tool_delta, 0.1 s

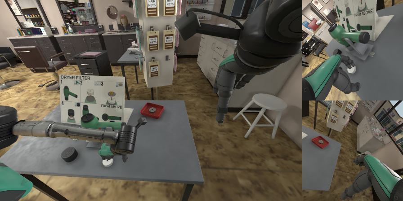R 158 186 239, 0 100 0, 37 0 93, 96, tips 15 -12 123, 21 106 124, 4 106 125, -13 107 122, -28 104 102. L -163 482 275, 0 100 -1, 86 -1 -52, 53, tips 15 -12 124, 24 -80 125, 6 -81 125, -10 -41 66, -21 -39 60. Base. Camera 542, -3 59 81, 100 5 0

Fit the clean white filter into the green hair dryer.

R499500500 L483463504501499491499t500500500i500500500m500500500r500500500l500500500 B500500500
